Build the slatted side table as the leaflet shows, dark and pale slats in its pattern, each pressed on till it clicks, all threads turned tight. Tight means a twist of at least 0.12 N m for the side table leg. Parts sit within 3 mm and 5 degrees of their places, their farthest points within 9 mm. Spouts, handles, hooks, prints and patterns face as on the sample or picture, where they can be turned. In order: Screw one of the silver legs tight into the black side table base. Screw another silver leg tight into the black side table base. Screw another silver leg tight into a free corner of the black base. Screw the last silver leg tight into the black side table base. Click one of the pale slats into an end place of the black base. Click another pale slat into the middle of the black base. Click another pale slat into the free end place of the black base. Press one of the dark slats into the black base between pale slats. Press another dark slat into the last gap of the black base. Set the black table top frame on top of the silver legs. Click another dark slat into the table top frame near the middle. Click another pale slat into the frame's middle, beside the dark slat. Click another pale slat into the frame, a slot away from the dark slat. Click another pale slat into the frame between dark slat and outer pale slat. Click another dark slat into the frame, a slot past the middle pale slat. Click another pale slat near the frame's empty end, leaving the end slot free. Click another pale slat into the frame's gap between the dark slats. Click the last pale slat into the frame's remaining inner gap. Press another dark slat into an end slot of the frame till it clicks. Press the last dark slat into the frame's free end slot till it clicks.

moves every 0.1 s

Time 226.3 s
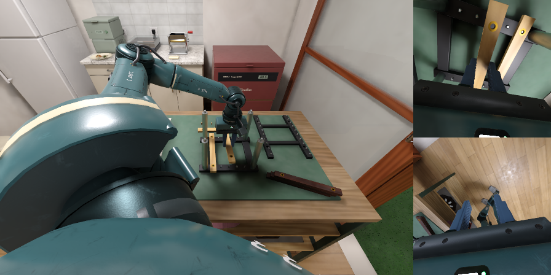C543 R626565194500600500474500403045e587522130 L521623368499600500400499499023e455537356 E557543

L500505496
L500500499500500500500
hold
hold
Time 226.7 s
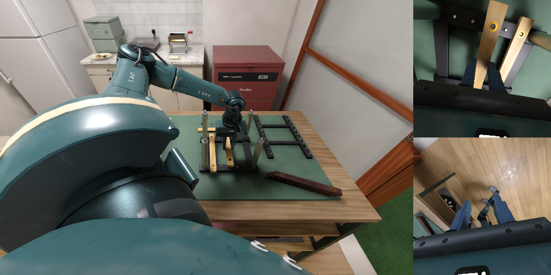C543 R626565194500600500474500403045e587522130 L521625366499600500400499502023e455537356 E557543

L500509501
L500519502
L500520502
L500514501
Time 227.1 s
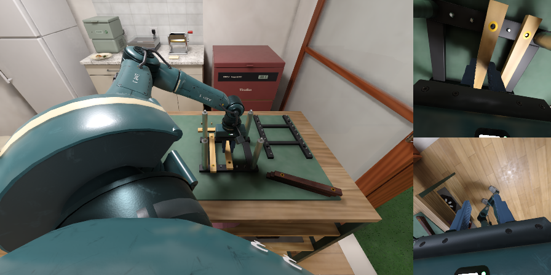C543 R626565194500600500474500403045e587522130 L521631367499600500400499501023e458539356 E557543

L500510500
L499509500
L499506500
hold
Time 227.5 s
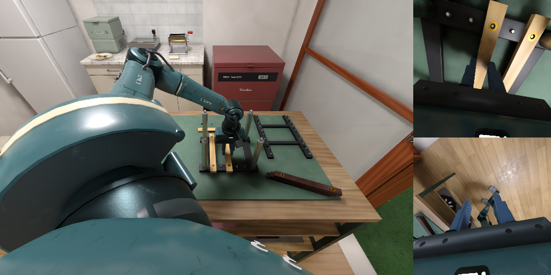C543 R626565194500600500474500403045e587522130 L521634367499600501400499502023e459539357 E557543

hold
L500504500
L500507500
L499509500
L499511500
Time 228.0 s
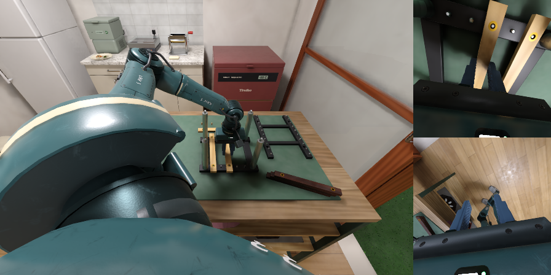C542 R626565194500600500474500403045e587522131 L522634368499600501400499501023e459540357 E557543

L499511500
L499512500
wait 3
L500505500500500500510
L500500500500500500508e496504498
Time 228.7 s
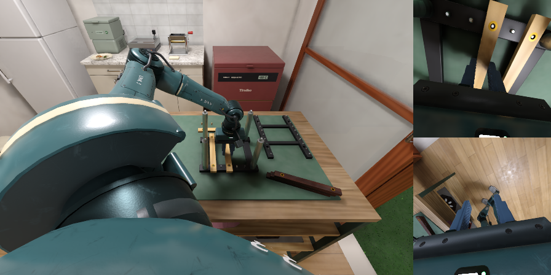C542 R626565194500600500474500403045e587522131 L522634367499600501400499501023e459540357 E557543

L500499500e495505499
hold
hold
hold
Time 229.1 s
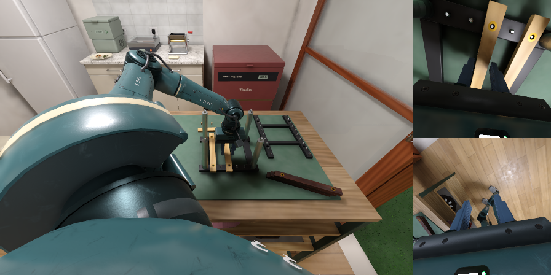C543 R626564194500600500474500403045e587522130 L521634367499600501400499501031e458541357 E557543

L500500500
hold
hold
hold
L500485502500499500515
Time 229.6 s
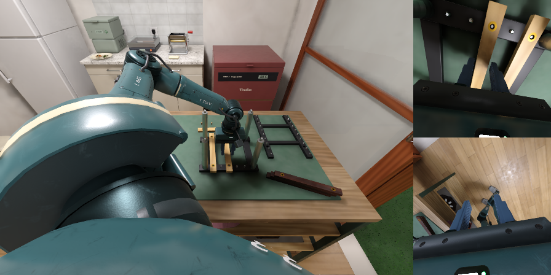C543 R626565194500600500474500403045e587522130 L521634367499600501400499501031e458541356 E557543

L500470506500495500500
L500459519500482500500
L499456531499468500500
L499458539500461500500
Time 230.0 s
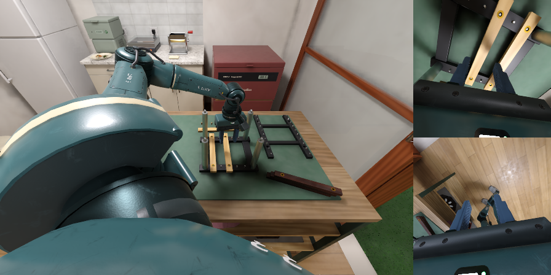C543 R626565194500600500474500403045e587522130 L521618374499600500403499477046e454538356 E557543

L499465540500460500500
L500484538500462500500
L500502537500464500500e518498504
L499518541500460501500e527499505
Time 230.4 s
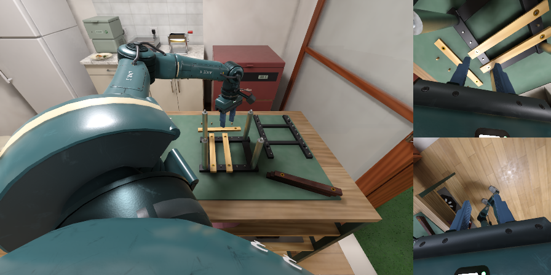C543 R626565194500600500474500403045e587522130 L521610391499600500430499428046e458536356 E557543

L499525546500455501500e533505505
L499531546501455500500
L499535543501458500500
L499534530501470500500
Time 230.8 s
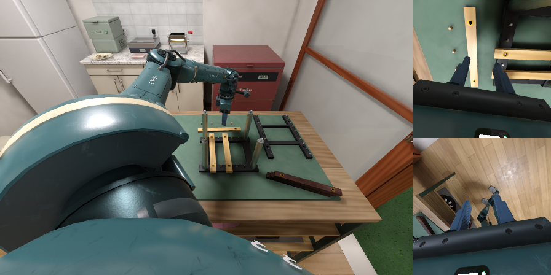C543 R626565194500600500474500403045e587522130 L521623409498600499487499401046e474542358 E557543

L500531516501484500500
L500520507501494500500
L500509502
hold
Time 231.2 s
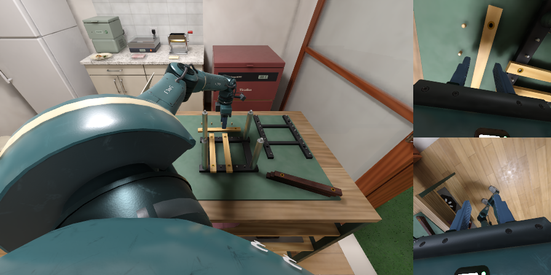C543 R626565194500600500474500403045e587522130 L520631413498600500503500400046e481548357 E557543

hold
L500509500500500500488
L500517500
L500520499500501500500
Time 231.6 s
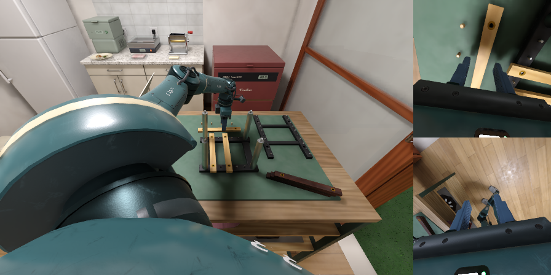C543 R626565194500600500474500403045e587522130 L520635413498600500503500400046e483551356 E557543

L500517500
L500510500
hold
hold
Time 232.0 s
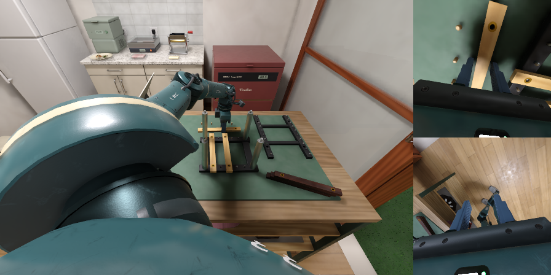C543 R626565194500600500474500403045e587522130 L520640413498600500502500400034e484554355 E557543

hold
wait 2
L500500500500500500466
hold
hold
